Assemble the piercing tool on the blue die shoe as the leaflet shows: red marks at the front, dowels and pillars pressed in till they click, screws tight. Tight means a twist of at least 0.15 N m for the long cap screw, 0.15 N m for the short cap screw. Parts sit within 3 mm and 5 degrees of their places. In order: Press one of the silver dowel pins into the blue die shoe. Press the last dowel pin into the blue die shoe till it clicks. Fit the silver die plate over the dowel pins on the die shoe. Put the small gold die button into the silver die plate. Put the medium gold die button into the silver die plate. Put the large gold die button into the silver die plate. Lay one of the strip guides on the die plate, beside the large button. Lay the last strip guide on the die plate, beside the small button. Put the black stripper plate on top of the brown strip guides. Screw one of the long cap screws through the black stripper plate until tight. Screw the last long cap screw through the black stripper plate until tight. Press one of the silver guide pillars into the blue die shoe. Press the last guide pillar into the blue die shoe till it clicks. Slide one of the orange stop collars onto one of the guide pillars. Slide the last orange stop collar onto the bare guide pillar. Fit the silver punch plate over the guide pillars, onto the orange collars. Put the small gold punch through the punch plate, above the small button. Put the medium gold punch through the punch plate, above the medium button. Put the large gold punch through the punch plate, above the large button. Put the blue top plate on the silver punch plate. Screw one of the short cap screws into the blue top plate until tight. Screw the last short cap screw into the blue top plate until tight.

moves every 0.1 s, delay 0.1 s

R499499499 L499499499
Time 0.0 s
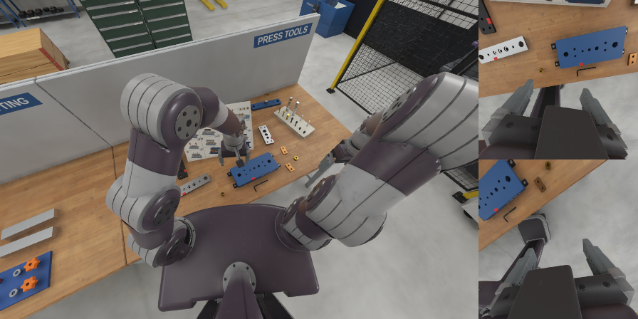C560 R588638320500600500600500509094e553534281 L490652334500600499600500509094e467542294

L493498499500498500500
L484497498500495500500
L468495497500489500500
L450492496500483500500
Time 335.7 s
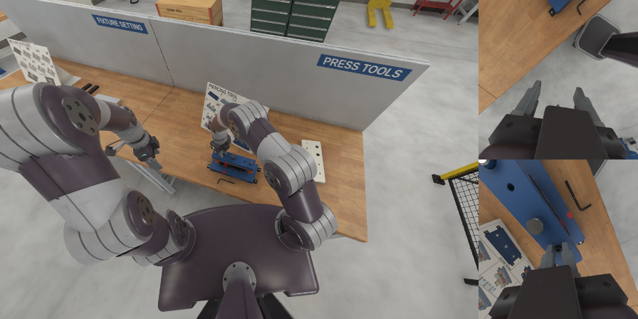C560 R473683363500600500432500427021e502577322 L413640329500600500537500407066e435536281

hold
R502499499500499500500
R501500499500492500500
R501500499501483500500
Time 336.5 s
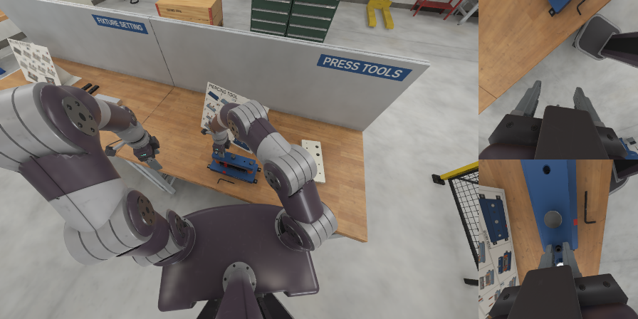C560 R473683363500600500482500402020e502577322 L413640329500600500537500407066e435536282

R501500499500446499500
R501499499500445499500
R501499499500445500500
R502499499500446500500
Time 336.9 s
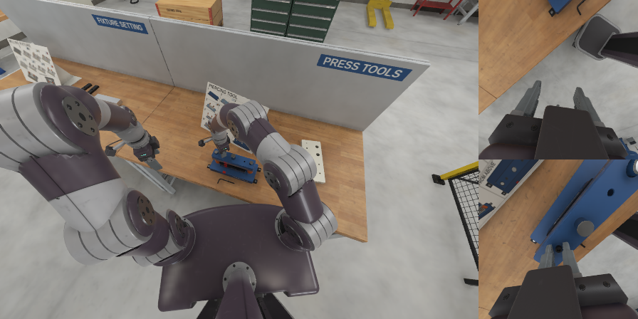C560 R473683363500600500559500419020e501577322 L413640329500600500537500407066e435536282

R502499499500446500500
R501499499500445500500
R501499499500446500500
R501499499500446499500
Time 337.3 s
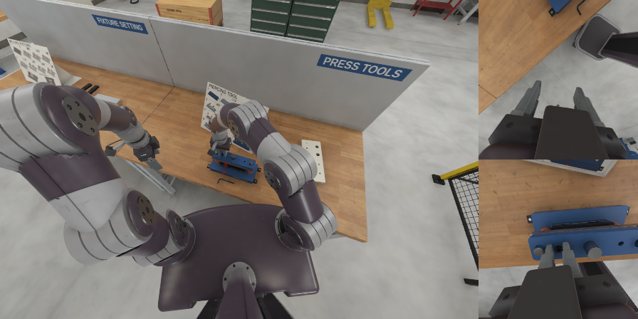C560 R473683363500600500599500487020e502577322 L413640329500600500537500407066e435536282

R501499499500446499500
R501499499500445500500
R501499499500445500500
R501499499500445500500
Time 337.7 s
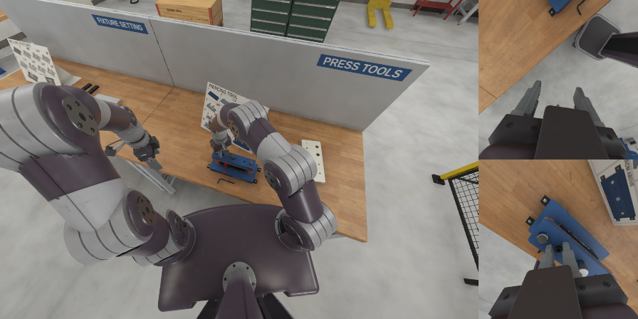C560 R473683363500600500578500563020e502577322 L413640329500600500537500407066e435536282

R501499499500446500500
R501499499500446500500
R501499499501446499500
R501499499501449499500
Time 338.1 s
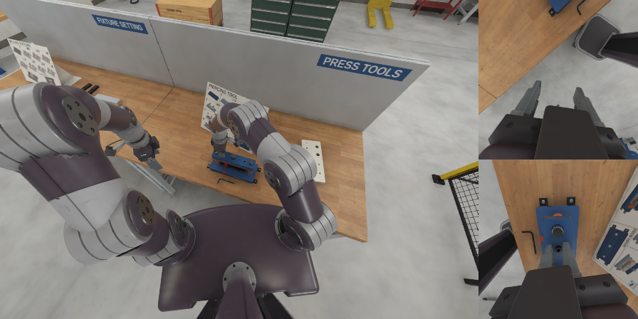C560 R473683363500600500508500600020e502577322 L413640329500600500537500407066e435536282

R501499499500468500500
hold
R502500499500498500500
R501499499500500500480
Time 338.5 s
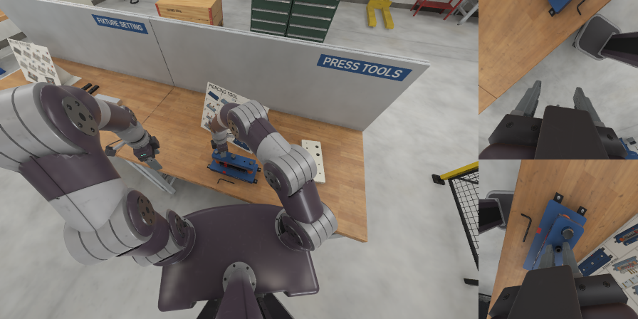C560 R473683363500600500470500595020e502577322 L413640329500600500537500407066e435536282

R501499499
hold
hold
R501499499500504500500
R501499499500521500500
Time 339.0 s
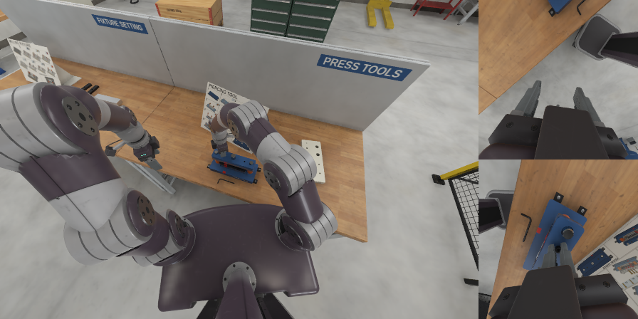C560 R473684363500600500470500595012e502577322 L413640329500600500537500407066e435536281

R501499499501540500500
R501499499501549501500
R501499499500550501500
R501499499500551501500
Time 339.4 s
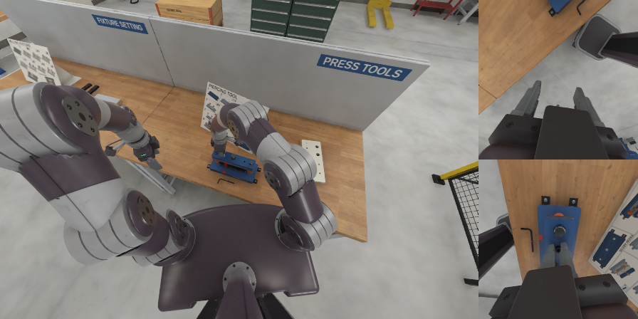C560 R473684363500600500519500598012e502577322 L413640329500600500537500407066e435536281

R501499499500551500500
R501499499500551500500
R501499499500551500500
R501499499500550501500
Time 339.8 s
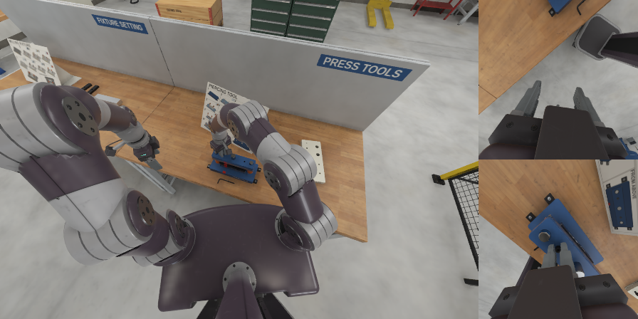C560 R473684363500600500581500558012e502577322 L413640329500600500537500407066e435536281

R501498499500551501500
R501498499500551501500
R501498499500551500500
R501498499500551500500
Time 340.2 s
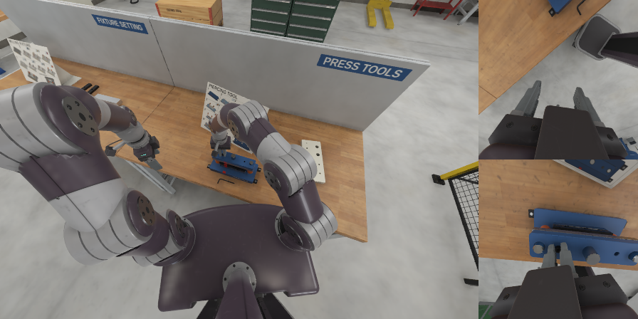C560 R473684363500600500599500487012e502577322 L413640329500600500537500407066e435536281

R501499499500551501500
R501499499501551501500
R501499499500551500500
R501499499500551500500
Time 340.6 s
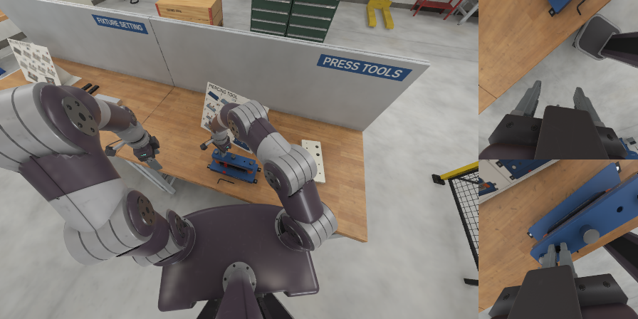C560 R473684363500600500557500418011e502577322 L413640329500600500537500407066e435536281

R501499499500553501500
R501499499501553501500
R501499499500549500500
R501499499500530500500
